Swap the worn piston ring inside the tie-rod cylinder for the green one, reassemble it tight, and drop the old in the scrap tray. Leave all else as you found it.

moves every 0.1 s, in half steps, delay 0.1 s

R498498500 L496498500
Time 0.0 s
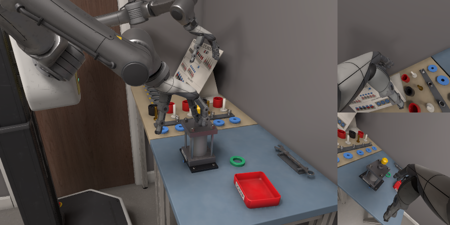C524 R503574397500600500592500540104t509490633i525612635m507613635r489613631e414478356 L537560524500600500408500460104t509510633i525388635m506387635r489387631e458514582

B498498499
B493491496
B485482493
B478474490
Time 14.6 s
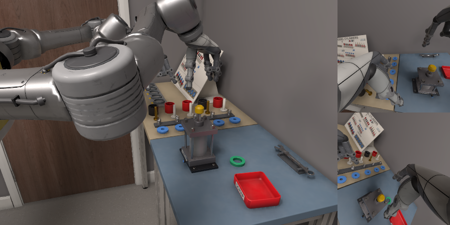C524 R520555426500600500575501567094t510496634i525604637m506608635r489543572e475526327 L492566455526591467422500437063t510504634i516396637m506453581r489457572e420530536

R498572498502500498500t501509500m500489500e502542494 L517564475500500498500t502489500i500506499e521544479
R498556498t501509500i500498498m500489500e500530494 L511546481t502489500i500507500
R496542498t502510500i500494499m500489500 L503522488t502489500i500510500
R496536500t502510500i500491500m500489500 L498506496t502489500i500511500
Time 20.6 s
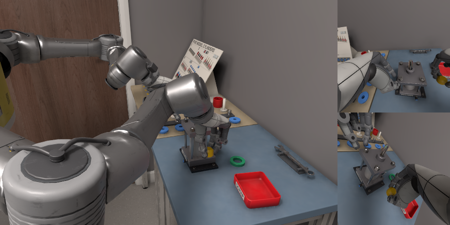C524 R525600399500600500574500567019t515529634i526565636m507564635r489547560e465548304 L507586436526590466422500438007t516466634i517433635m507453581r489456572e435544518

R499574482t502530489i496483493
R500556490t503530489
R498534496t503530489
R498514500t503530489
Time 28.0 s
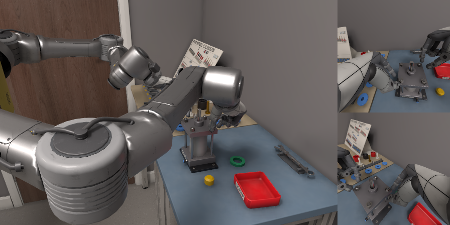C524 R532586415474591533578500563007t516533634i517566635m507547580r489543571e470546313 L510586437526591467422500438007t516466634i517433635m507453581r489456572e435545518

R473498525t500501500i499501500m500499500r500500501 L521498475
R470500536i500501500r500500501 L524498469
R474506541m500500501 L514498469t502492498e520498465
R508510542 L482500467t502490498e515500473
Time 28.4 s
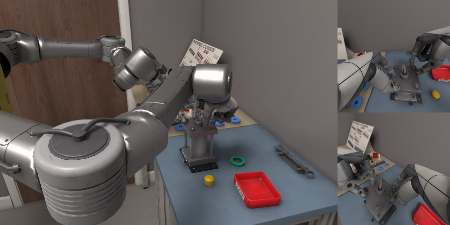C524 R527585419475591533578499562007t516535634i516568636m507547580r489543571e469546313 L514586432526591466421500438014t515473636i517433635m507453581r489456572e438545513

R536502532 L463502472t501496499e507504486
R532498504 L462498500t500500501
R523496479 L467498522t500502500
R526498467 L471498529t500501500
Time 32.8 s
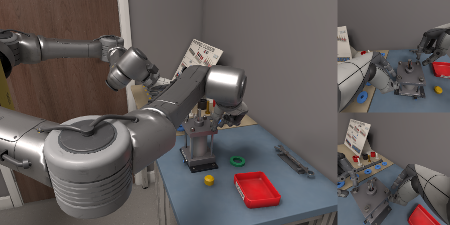C524 R533586416473591533578500563007t516534634i517567636m507547580r489543572e470546315 L509587436527590466422500438006t516466634i517433635m507453580r489456572e436545517

R469498522t500499500 L523496479
R470500534 L526498469i500498501
R478502539i501492499 L516500469i500499500
R512500539i501490498 L482498465t502490499
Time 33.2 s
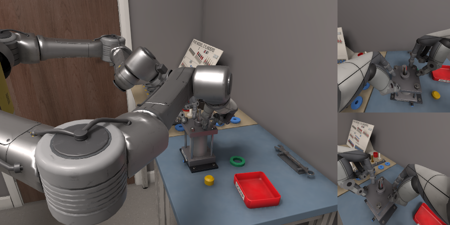C524 R527586420474591533578500563010t516534634i516572636m507547580r489543572e469546313 L514586432526591466422499438016t514475635i517433636m507453580r489456572e438544513

R536498532i500496499 L460500470
R532498504i500500499 L462500498t500499500
R523496481i500502500 L469500522e485498527
R528498465 L472500531
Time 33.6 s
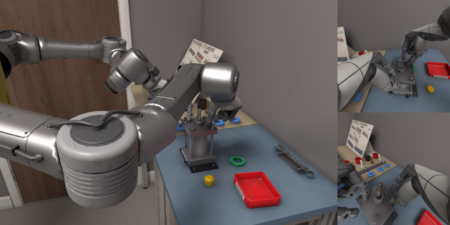C524 R532586424472590533577501563011t515529635i517566635m507547580r489543572e472547320 L508586428527590466422500438007t516465634i518431636m507453580r489456572e439546510

R530500466t501507499 L474504535t500501500
R513500489t502509499 L479500521i499512498
Rt501503500 Li500510498
Rt500500501
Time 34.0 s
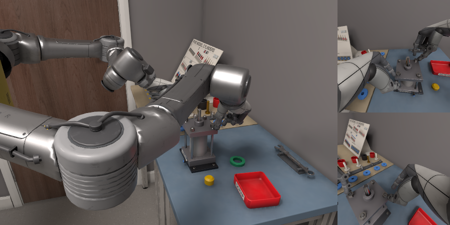C524 R537587419473590533578500563007t516535634i517567635m507547580r489543572e472546319 L504587434527590466422500438007t516466634i517432635m507453580r489456572e436545516

Rt500499500 Li499500500
Rt500499500 Li500498500
Li500498501
R496498500 L500498502
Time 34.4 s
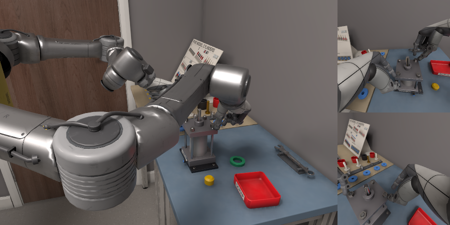C524 R537586419473591533578500563007t516534634i517567635m507547580r489543572e472546319 L504587433526590467422500438007t516466634i517434635m507453580r489456572e436545516

hold
hold
R475500481 L521498519
R454500470 L542498534
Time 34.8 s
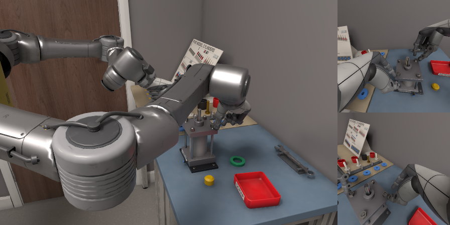C524 R536586418473591533578500563007t516534634i517567635m507547580r489543572e472546319 L505586433526590466422500438007t516466634i517433636m507453580r489456572e436545516

R457498488 L537498514i499499500
R469496516 L525498483e515494477
R472500531 L524498469e520496467
R472502539 L524498467t501493499
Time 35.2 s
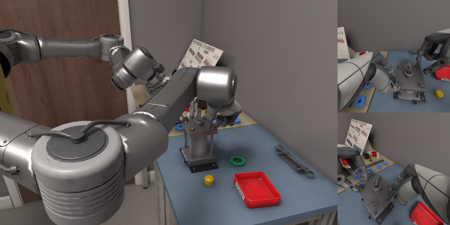C524 R529586417474591533578500562011t516534634i516574636m507547580r489543572e469546312 L513586434526591466421500438016t514474635i516432636m507453580r489456572e436544515

R502500538i501491499e516496537 L492500466t502490499
R530500537t500499500i500497500 L464502466
R535500514 L459500490t500498500
R527500485i500501500 L469500518t500501500
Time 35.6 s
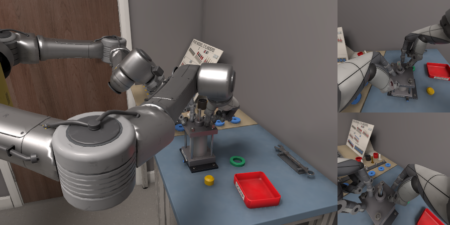C524 R531586424473590533578501563008t516533634i517567635m507547580r489543572e472546319 L510586428526590467422500438006t516465634i516432636m507453580r489456572e440545510

R527500471 L471498529
R530502464t501505499 L476500531i500505499
R519502479t502510498 L504500534t500501500i501509498e485496525
Rt501506499 L534500534i501506498e493488514
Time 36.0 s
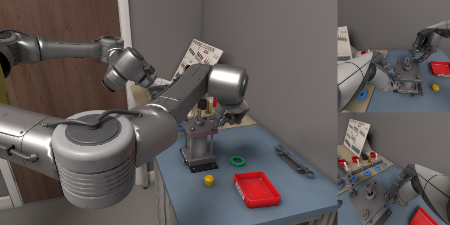C524 R536587419473590533578500563009t515532634i517568635m507547580r489543572e472546319 L506587434527590467422500438008t516466634i516431636m507453580r489456572e436546515

R498496500t500501500 L537498514i500501499
L525496485i500499500
L523496471
Rt500499500 L522498467t502492499
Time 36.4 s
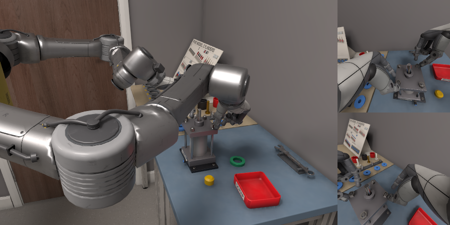C524 R536586419473591533578500563007t516534634i517568635m507547580r489543572e472546319 L512586435526590466422499438015t514474635i517433635m507453580r489456572e437544515

L496500464t502489498
L466502466
L457500490t500498499
L465498518t500501500e489498521
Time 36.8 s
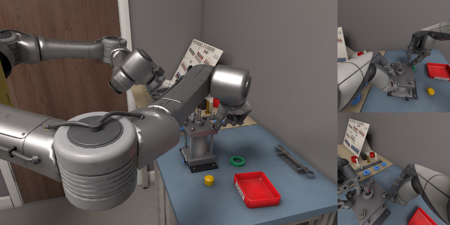C524 R537587419473590533578500563008t516534634i517568635m507547580r489543572e472546319 L510587428526590467422500438005t516464634i517433635m507453580r489456572e440545510

L472498531t500503501
L472500531
L477500519i500508499
Li500507499
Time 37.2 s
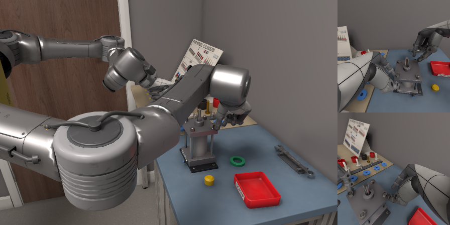C524 R536587419473591533578500563008t516534634i517568635m507547580r489543572e472546319 L505587433527590466422500438008t516466634i517430636m507453580r489456572e436545515

L498498500i500502500
Li499500500
R498496500 L498496502i500498500
R496486494500506500500 L499486510500506500500
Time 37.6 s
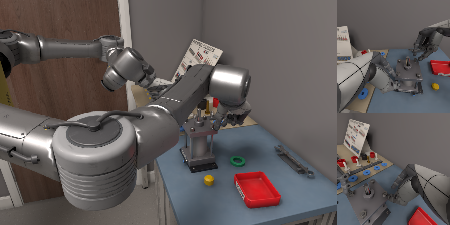C524 R537587419473591533578500563008t516534634i517568635m507547580r489543572e472546319 L505587433526590467422500438007t516467635i517434635m507453580r489456572e436545516

R493476484500512500500 L499476518500512500500i500499500
R483474483498522500500 L511474517500522500500
R469478486498530500500 L527478515500530500500
R461482488500534500500 L535482514500534500500e485480523
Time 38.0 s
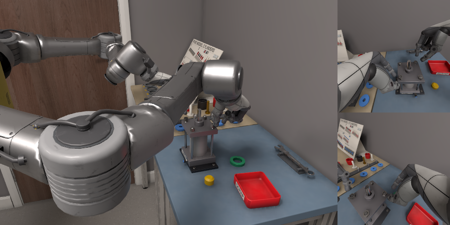C524 R534582416477591535585501553008t516534634i517568635m507547580r489543572e470544315 L507583436522591464415500448008t516467635i517433635m507453581r489456572e434543520

R459486488500534500500 L535484514500536500500e487476521
R459490488500534500500 L535486514500536500500
R461492490500536500500 L535490514498536498500
R461496490500536500500 L537494516498536498500
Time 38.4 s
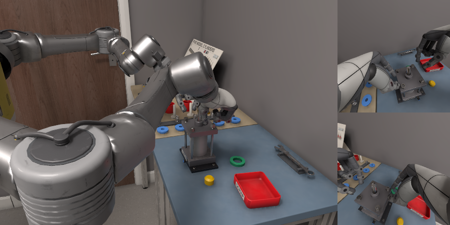C524 R527580413488591540596500529008t516534634i517568635m507547580r489543572e467544307 L514580439511591460404499472008t516467635i517433635m507453581r489456572e431538524

R459504490500534500500 L535502516498536500500
R459508490500534500500e496516498 L535508514500534500500
R461514490500534502500e500512506 L537512512500534498500
R461516490500534502500 L535514510498534498500
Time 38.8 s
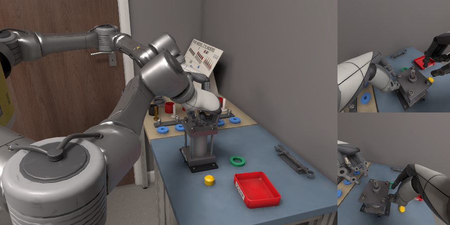C524 R519580411500591543600499502008t516534634i517568635m507547580r489543572e465547304 L522581442500591458400499498008t516467635i517433635m507453581r489456572e431535525

R464520492498532500500 L533516510498532498500
R476520503498524500500 L522518501500522498500
R487520513498514502500 L507520490500512498500
R495514510 L500512492500506500500
